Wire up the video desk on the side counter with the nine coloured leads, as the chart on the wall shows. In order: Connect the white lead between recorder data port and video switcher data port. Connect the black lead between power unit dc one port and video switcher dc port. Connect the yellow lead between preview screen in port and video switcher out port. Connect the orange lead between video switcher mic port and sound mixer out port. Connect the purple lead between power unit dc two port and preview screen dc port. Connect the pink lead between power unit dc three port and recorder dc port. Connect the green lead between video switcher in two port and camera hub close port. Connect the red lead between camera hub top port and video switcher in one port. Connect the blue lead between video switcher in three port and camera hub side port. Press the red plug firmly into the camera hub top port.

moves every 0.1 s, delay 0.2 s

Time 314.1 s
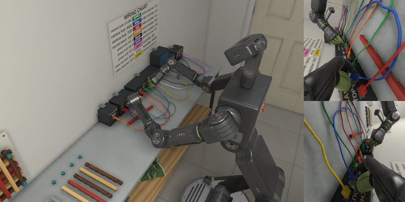C539 R492760612444576533452503412006t516533624i516562624m507545563r490543556l478542551e586735577 L459760557442574533448497415001t505462621i519437626m507455562r490457556l478458551e508731458

hold
hold
hold
hold
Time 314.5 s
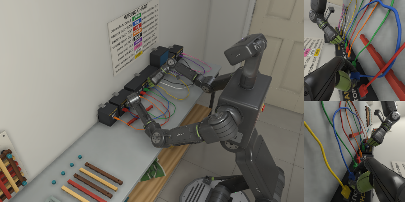C539 R492760612444576533452503412006t516533624i516562624m507545563r490543556l478542551e586735577 L459760557442574533448497415002t509462622i519435626m507455562r490457556l478458551e507731459

hold
Rt497525490
hold
hold
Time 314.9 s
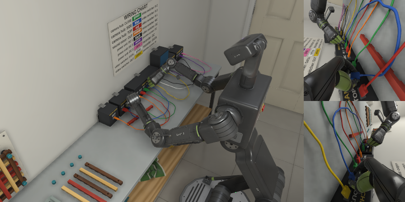C539 R492760612444576533452503412006t516533624i516562624m507545563r490543556l478542551e586735577 L458760557442574533448497415003t510463622i518435626m507455562r490457556l478458551e507731459

hold
hold
hold
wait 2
R496500501 L496502499
